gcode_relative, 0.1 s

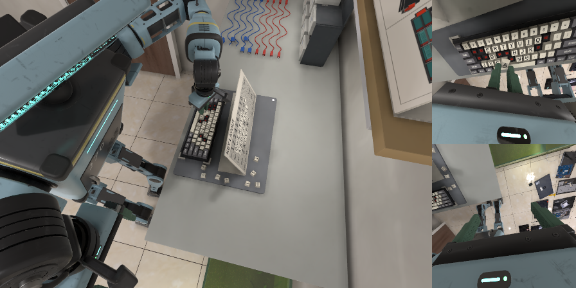R 344 -262 335, 0 0 -100, 0 -100 0, 110. L 351 255 89, -12 5 -99, -41 -91 0, 14. Base. Camera 530 -233 770, -12 46 -88, 97 24 -1

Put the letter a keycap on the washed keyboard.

T2 G91 G1 X-0.3 Y16.5 Z-2.7 A0.1 B-0.1 C5.2 S9.0
